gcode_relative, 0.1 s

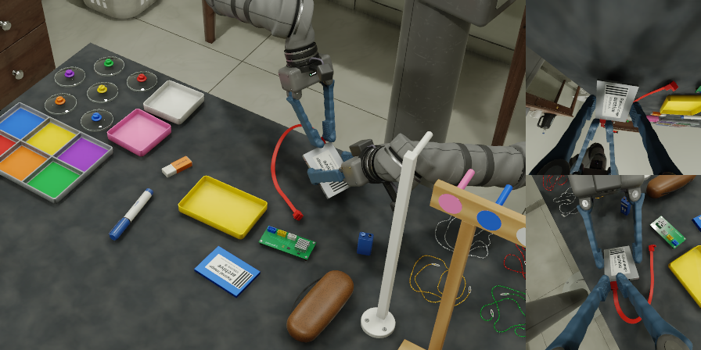R 415 16 92, 10 43 -90, 97 -23 0, 12. L 444 66 63, -18 -72 -67, 97 -24 0, 68. Camera 1415 740 1229, -53 -47 -71, -66 75 0

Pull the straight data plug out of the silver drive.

T1 G91 G1 X-0.2 Y-2.2 Z1.0 A0.0 B0.0 C0.0 S0.0
T2 G91 G1 X0.0 Y0.0 Z0.0 A0.0 B0.0 C0.0 S58.0
